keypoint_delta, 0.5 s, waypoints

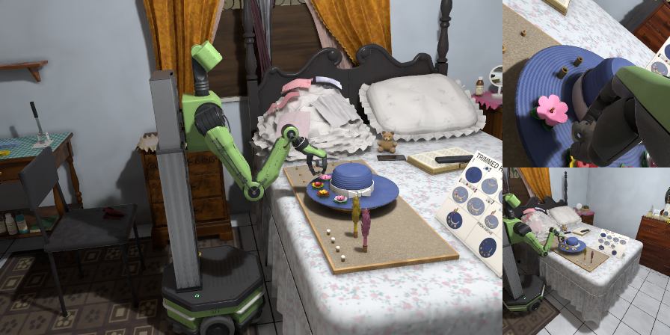R 240 733 1788, 7 100 -4, 100 -7 1, 12, tips 16 27 125, 15 66 125, 7 44 67, -10 41 59. Base. Camera 872, -3 36 93, 100 7 0

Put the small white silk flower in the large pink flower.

R543514542497498496472503502t501505499i500494499m500500501r500500500 B500500500
